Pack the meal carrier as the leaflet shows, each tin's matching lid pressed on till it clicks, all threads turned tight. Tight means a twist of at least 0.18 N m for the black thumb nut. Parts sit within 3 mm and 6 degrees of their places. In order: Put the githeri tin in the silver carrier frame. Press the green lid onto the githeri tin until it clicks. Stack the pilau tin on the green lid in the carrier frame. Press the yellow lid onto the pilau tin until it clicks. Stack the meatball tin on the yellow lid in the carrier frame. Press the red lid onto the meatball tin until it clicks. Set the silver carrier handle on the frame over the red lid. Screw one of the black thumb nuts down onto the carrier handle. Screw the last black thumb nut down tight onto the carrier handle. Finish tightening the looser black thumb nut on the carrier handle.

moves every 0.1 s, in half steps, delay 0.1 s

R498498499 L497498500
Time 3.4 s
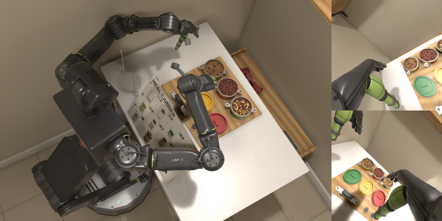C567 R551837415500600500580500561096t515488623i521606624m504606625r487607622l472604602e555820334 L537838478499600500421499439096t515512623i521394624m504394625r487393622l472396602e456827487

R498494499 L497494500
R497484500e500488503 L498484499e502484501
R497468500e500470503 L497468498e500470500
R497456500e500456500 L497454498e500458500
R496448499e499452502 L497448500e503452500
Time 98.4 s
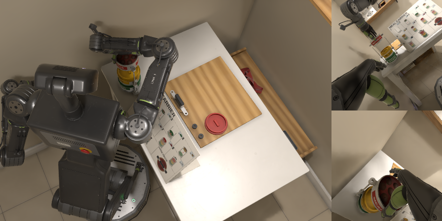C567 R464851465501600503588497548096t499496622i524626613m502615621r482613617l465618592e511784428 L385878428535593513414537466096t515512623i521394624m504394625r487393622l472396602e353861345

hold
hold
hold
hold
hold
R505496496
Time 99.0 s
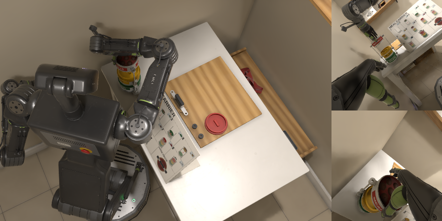C567 R464852465501600503588498548096t499497622i524626613m502615621r482613617l465618592e511785428 L385878428535593513414537466096t515512623i521394624m504394625r487393622l472396602e353861345

hold
hold
R502496497
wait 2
R502500497
R502502497503500500500
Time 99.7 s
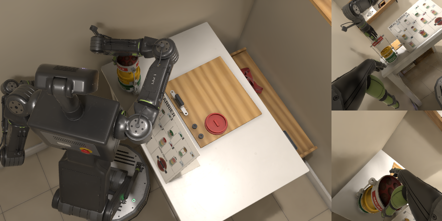C567 R464852465501600503588498548096t499497622i524626613m502615621r482613617l465618592e511785428 L385878428535593513414537466096t515512623i521394624m504394625r487393622l472396602e353861345

R502502497
R502500497
R502502497
R501506498
R501508498
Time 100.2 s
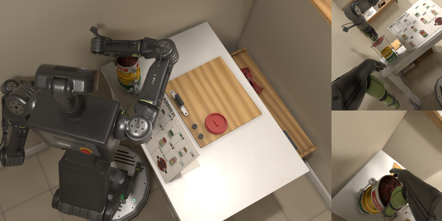C567 R465854465501600504588497548096t499497622i524626613m502615621r482613617l465618592e511786428 L385878428535593513414537467096t515512623i521394624m504394625r487393622l472396602e353861345

R500508497
R502504497
R502500497
hold
hold
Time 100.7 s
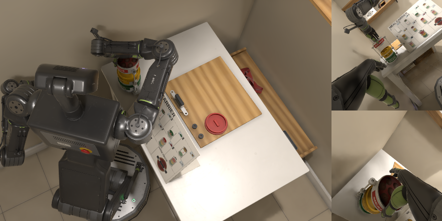C567 R465857465501600504588497548096t499496622i524626613m502615621r482613617l465618592e511788428 L385878428535593513414537466096t515512623i521394624m504394625r487393622l472396602e353861345

R502504497
R502516497
R501534498
R501548498503500500500
R502548497e495528504
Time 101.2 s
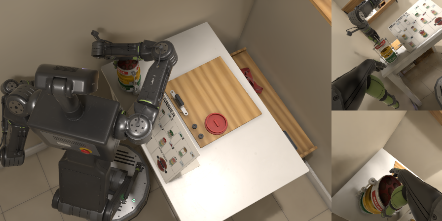C567 R464863465501600504588497548096t499496622i524626613m502615621r482613617l465618592e511791428 L385878427535593513414537466096t515512623i521394624m504394625r487393622l472396602e353861345

R502538497e490518503
R501524498502500501500
R502514497
hold
hold
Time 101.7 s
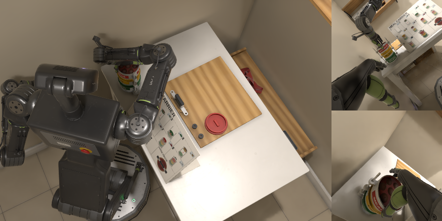C567 R465871465501600506588497548096t499496622i524626613m502615621r482613617l465618592e509796429 L385878427535593513414537466096t515512623i521394624m504394625r487393622l472396602e353861345

hold
R501502498t498517502m501493502r501490503
Rt501500500m500500501r500500501l500501500
Rt500498499i500502498m500502498r500502499l500502498
Rt499496499i500504496m500504497r500504497l499504496
R500500497t503488496i499504496m501506494r502503497l500505494
Rt509480492i498500499m502508493r504509494l503501499
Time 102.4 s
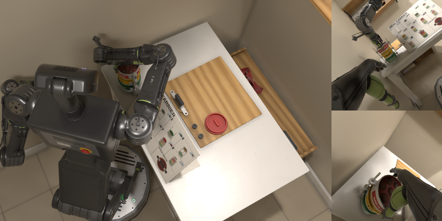C567 R465871465501600506588497548096t499494621i524628611m501618619r481615616l465620590e509796429 L385878427535593513414537467096t515512623i521394624m504394625r487393622l472396602e353861345

Rt510482494i498496502m502505496r504507496l505500500
Rt507488495i499495503r503506497
Rt507494497i499496502r502502499l503500500
Rt506496498
hold
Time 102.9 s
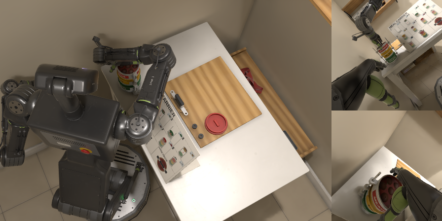C567 R464871465501600506588497548096t510472614i522625612m504625614r486624610l470621588e509796429 L385878427535593513414537466096t515512623i521394624m504394625r487393622l472396602e353861345

R502496497t502499499
Rt501499499
R501494498
R501488498
R501478498
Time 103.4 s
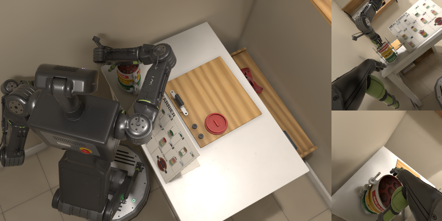C567 R464871465501600506588497548096t515469612i521624612m504625614r487624610l471621589e509796429 L385878427535593513414537466096t515512623i521394624m504394625r487393622l472396602e353861345

R502456497
R502430497
R502422497e509450494
R502432497
R502456497
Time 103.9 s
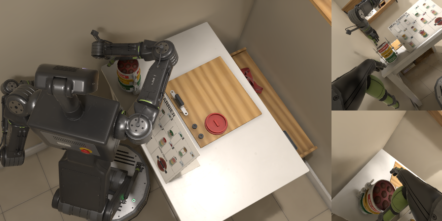C567 R464857465501600506588497548096t515469612i521624612m504625614r487624610l471621589e511788428 L385878427535593513414537466096t515512623i521394624m504394625r487393622l472396602e353861345

R501480498
Rr501500500
hold
hold
R518498503t500507505i500488509m500487509r500488508l501489510
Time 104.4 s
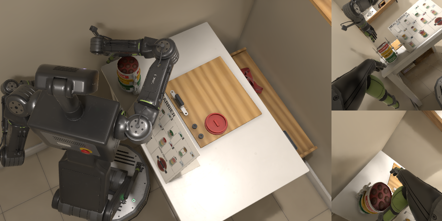C567 R464852465501600506588497548096t515469612i521624612m504625614r487624610l471621589e512785427 L385878428535593513414537467096t515512623i521394624m504394625r487393622l472396602e352861345

R540498509t500511508
R577498520t500511507i500487509m500487509r500488508l501489509
R605498528i500485507m500487505r500489506l501490507
R620498531499500502500t500504501i500486505m500487503r500489504l500491506e582490457
R620498531t500504502i500487503m500487501r500489502l500490506e573490456
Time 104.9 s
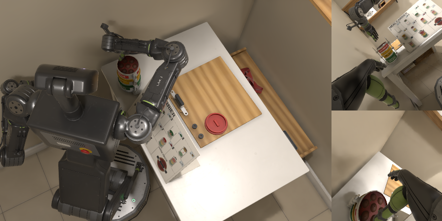C567 R479852469501600506588497548096t515481620i521609623m504609624r488610619l472608600e523785423 L385878427535593513414537467096t515512623i521394624m504394625r487393622l472396602e352861345

R618498527498500499500t500507503i500490500m500487500r500487500l500492504e567494454
R619504519498498499500t500511504i500489500m500488500r500488500l501491504e565500450
R617510495t500511503i500489500m500488500r500488500l501491504e569504441
R610520466t500509502i500487500m500488500r500487500l500491503e570508432
R600528439500500500500t500514501i500488500m500488500r500488500l500484502
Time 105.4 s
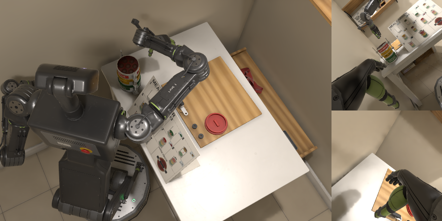C567 R511853474500600503587498549082t515492624i521589625m504589625r488591622l472593608e542784409 L385878428535593513414537466096t515512623i521394624m504394625r487393622l472396602e353861345

R587534422t500513500i500488500m500488500r500488500
R579538414498500499500t500511500i500488500m500488500r500488500l500490499
R577538412t500509500i500489500m500490500r500488500l500491499e552514407
R577536412t500511500i500495500m500495500r500495500l500496500 Le496498499
R577536412t500511500i500497500m500497500r500496500l500495500
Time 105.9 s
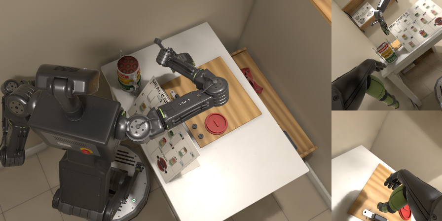C567 R535863454501600503587498549047t515508625i521570625m504570625r488572622l472575609e559788386 L386878427535593513413537467096t515512623i521394624m504394625r487393622l472396602e353861345

R576536414497500500500t500512500
R577540412t500501500i500498500e524536380 Le502500501
R579538414t501510498i500494499m500497499
R580538412t500506500i500500499m500499500
R576536417500498500500t501511498i500497499m500498499
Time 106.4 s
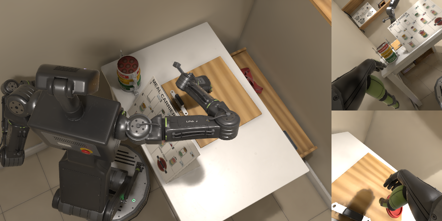C567 R557874430500600501587499549031t515521625i521566625m504567625r488568622l472570609e567795355 L386878427535593513413537467096t515512623i521394624m504394625r487393622l472396602e352860345

R575538416t499501501i500503501m500501501
R572544419498500499500i500502501
R569554424
R550562447498500499500t500499500
R530568468
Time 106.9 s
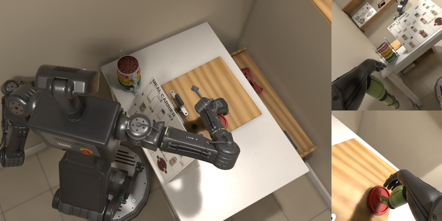C567 R577886408500600500587500550026t515526625i521567625m504567626r488568622l472570609e564797331 L386878427535593513413537467096t515512623i521394624m504394625r487393622l472396602e352860345

R513552489
R502532497
R497514500
R497504500500500500500
hold
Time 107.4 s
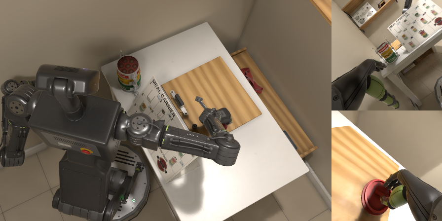C567 R581898403500600500586500550026t515526624i521567626m504567626r488568622l472570609e565798335 L386878427535593513413537467096t515512623i521394624m504394625r487393622l472396602e352860345

hold
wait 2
R498496503
R495496507
hold
R498498503
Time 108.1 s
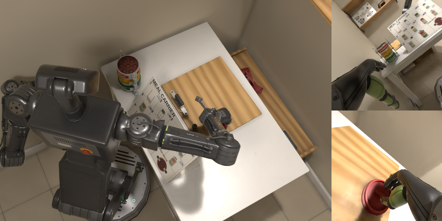C567 R581898403500600500586500550026t515526624i521567626m504567626r488568622l472570609e565798335 L386878427535593513413537467096t515512623i521394624m504394625r487393622l472396602e352860345

hold
hold
R500508500
R501520498
R498530499
R497534500
